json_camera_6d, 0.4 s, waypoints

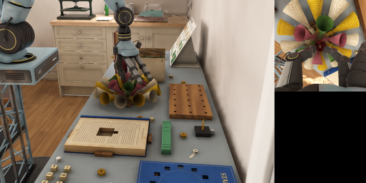R -50 -68 1323, 3 94 35, 69 23 -69, 23, tips 0 -25 176, 30 125 157, 0 22 178, -30 124 157. Base. Camera 1379, 0 -92 -38
{"arm": {"position": [-0.050, -0.068, 1.323], "rotation": [0.725, -0.264, 0.636, 0.688, 0.234, -0.687], "gripper": 0.023, "thumb": [0.000, -0.025, 0.176], "index": [0.030, 0.125, 0.157], "middle": [0.000, 0.022, 0.178], "ring": [-0.030, 0.124, 0.157]}, "base": [0.000, 0.000, 0.000]}

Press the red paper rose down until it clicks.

{"arm": {"position": [-0.050, -0.067, 1.323], "rotation": [0.726, -0.263, 0.636, 0.687, 0.235, -0.687], "gripper": 0.012, "thumb": [0.000, -0.020, 0.176], "index": [0.030, 0.124, 0.157], "middle": [0.000, 0.019, 0.178], "ring": [-0.030, 0.125, 0.157]}, "base": [0.000, 0.000, -0.001]}
